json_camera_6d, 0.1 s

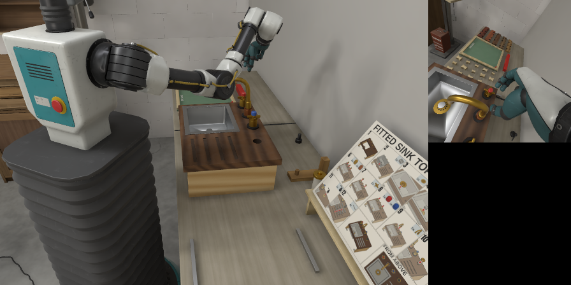R 145 -322 1273, -21 83 51, -6 -53 84, 40, tips 15 19 125, 24 74 126, 7 74 125, -10 40 66, -22 39 59. Base. Camera 786, 1 -84 -54
{"arm": {"position": [0.145, -0.322, 1.273], "rotation": [-0.977, -0.146, -0.157, -0.055, -0.535, 0.843], "gripper": 0.040, "thumb": [0.015, 0.019, 0.125], "index": [0.024, 0.074, 0.126], "middle": [0.007, 0.074, 0.125], "ring": [-0.010, 0.040, 0.066], "little": [-0.022, 0.039, 0.059]}, "base": [0.000, 0.000, 0.000]}

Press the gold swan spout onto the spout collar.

{"arm": {"position": [0.144, -0.322, 1.273], "rotation": [-0.977, -0.146, -0.157, -0.055, -0.535, 0.843], "gripper": 0.040, "thumb": [0.015, 0.019, 0.125], "index": [0.024, 0.073, 0.126], "middle": [0.007, 0.074, 0.125], "ring": [-0.010, 0.040, 0.066], "little": [-0.021, 0.039, 0.058]}, "base": [-0.007, -0.013, 0.013]}
